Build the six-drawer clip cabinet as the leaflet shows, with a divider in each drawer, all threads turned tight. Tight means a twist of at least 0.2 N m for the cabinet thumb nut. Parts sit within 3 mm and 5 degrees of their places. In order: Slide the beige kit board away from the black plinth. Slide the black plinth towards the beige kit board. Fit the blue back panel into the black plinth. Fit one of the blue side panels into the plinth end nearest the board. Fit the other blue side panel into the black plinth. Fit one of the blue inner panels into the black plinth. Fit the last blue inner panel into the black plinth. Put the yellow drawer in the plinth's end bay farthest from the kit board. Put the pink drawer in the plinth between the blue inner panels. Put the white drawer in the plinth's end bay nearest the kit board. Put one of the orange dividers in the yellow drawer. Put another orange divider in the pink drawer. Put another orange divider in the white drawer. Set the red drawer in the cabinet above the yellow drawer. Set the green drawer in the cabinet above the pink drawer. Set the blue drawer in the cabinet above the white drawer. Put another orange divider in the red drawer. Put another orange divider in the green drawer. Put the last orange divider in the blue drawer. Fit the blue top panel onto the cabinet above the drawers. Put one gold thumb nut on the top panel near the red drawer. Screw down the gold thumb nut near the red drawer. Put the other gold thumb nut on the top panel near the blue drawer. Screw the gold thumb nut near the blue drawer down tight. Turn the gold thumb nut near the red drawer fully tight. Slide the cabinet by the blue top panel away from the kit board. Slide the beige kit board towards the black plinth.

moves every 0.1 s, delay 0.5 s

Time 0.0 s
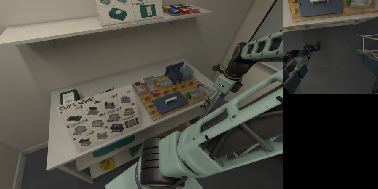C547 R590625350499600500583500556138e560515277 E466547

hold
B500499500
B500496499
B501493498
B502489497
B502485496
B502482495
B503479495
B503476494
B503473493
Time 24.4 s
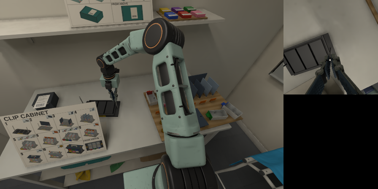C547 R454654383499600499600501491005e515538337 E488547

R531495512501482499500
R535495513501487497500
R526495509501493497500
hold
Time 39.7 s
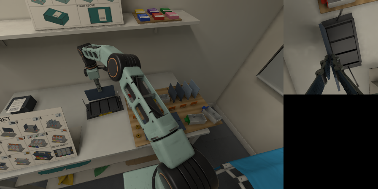C547 R425652403500600499532499405005e483564340 E488547

R500500500
R500502500
R500503500
R500504500
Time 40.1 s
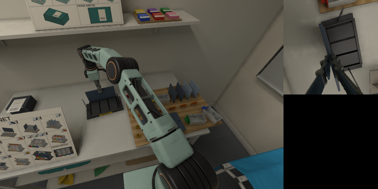C547 R425654403501600499532499405005e482566340 E488547

R500504500
R500505500
R500505500
R500505500
R500505500
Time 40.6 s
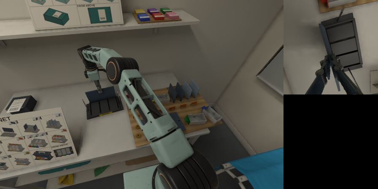C547 R425655403501600499532499405005e482566340 E488547

R500504500
R500504500
hold
hold
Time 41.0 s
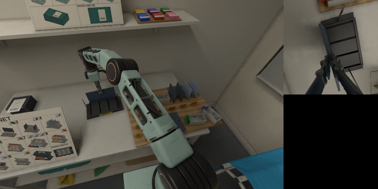C547 R425657403501600499532499405005e482567340 E488547

R500502500500500500514
hold
R500501500
hold
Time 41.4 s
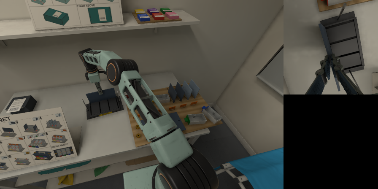C547 R425659403501600499532499405005e482568340 E488547

hold
hold
R500488500
R502476500500499500510e505489500
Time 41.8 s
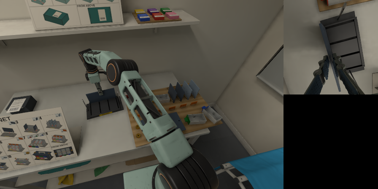C547 R425659403501600499532499405020e482568340 E488547

R510467500500496500500
R523469500499493500500
R542479501500487500500
R558492501500482500500
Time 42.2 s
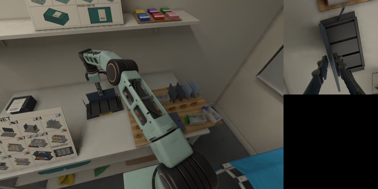C547 R425659403501600499532499405020e482567340 E488547

R565498501499480500500e551468502
R566498501499479500500
R565498501499478500500
R566499500499479500500
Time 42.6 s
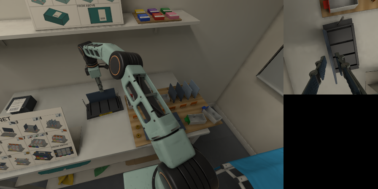C547 R435645403501600500543499410030e491554340 E488547

R564499501499480500500
R565499501500479500500e545488493
R564498500500479500500e544492493
R564498501499479500500
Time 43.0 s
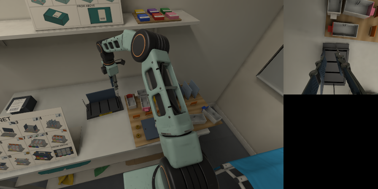C547 R459645403501600500566500425030e513541339 E488547

R564499501499479499500
R564499501500479499500
R565499500500479500500e538499489
R564499501499479500500e538503490
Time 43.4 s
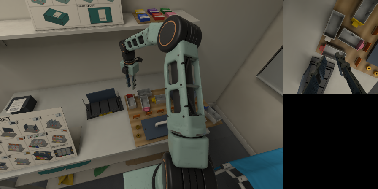C547 R487644404500600500586501449030e532535335 E488547

R566499501499479499500e537506490
R564499501500479499500
R560501500500480500500
R556505500500482500500
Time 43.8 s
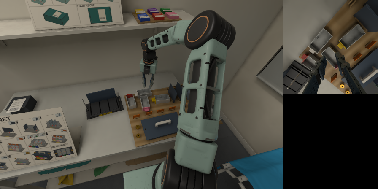C547 R515643404500600500598500479030e548533331 E488547

R537513501500488500500
R519518501500494499500
R506513500500497499500
R501505500
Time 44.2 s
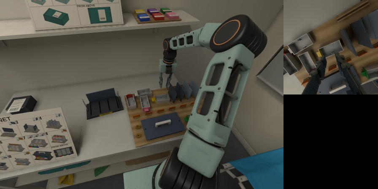C547 R543643405499600500599501510030e564536326 E488547

hold
R499500500
hold
hold
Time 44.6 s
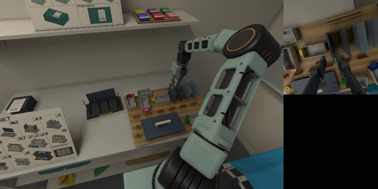C547 R557648405499600500597501525030e569541326 E488547

R501509500500501500500
R501519499
R501523499e504511506
R500520500e504511505
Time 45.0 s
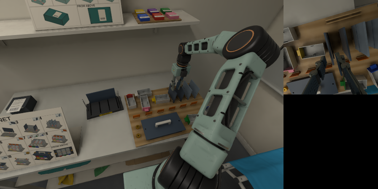C547 R557649405499600500597501526030e569540326 E488547

R500512500e502506503
Re500501501
hold
R500500500500500500470
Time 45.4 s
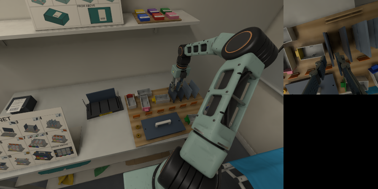C547 R558655404499600500597501525030e570543327 E488547

hold
hold
hold
hold
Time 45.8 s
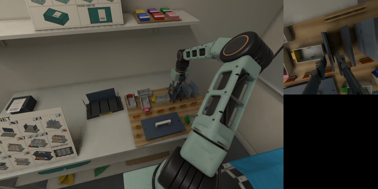C547 R558658404499600500597501525030e570545328 E488547

hold
hold
hold
R500493500
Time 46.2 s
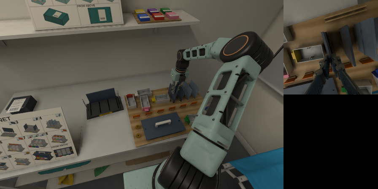C547 R558658404499600500597501525005e570545328 E488547

R500485500
R500478500
R497475499500498500500
R486476497500488500500
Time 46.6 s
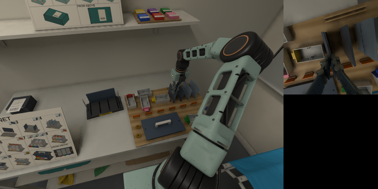C547 R558658404499600500597501525005e570545328 E488547

R474478495500477500500e496490494
R465483493500470500500e496493497
R463488493499466500500e495495499
R462491492499466500500e494497501
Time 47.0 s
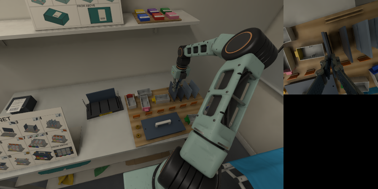C547 R557650404499600500596501526005e569541326 E488547

R461491493500466500500e494497501
R461490492500466500500e494498502
R461490492500465501500
R461490492500465501500
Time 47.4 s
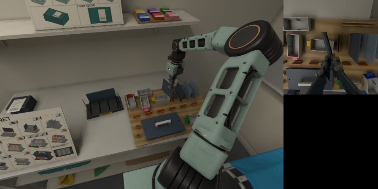C547 R542642401500600500573501569005e567537324 E488547

R462491492499466500500
R462490493499466500500
R461490493500466501500e493505509
R461490492500466501500e493506509
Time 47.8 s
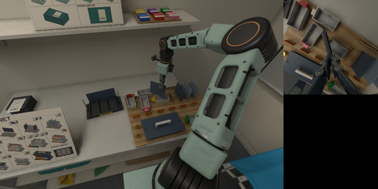C547 R527638398500600500535500594005e564536325 E488547

R462491492500466501500e490506510
R462490493500466501500e488506511
R462490493500466501500e487506511
R461490492500466501500e485507512
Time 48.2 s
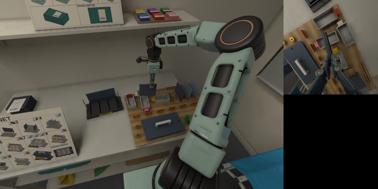C547 R508633394500600499477501597005e560537328 E488547

R461491492500466500500e483508512
R461491492500466500500e481508513
R461490492500465501500e481508512
R462490492500466501500e480508511
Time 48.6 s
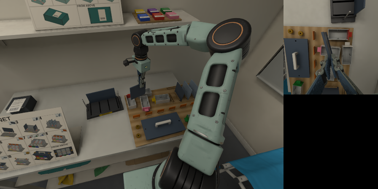C547 R491629391499600499432500573005e555539332 E488547

R462490493500466501500e477509511
R461490493500465501500e475509511
R463494494500467500500e475511511
R468509501500473501500
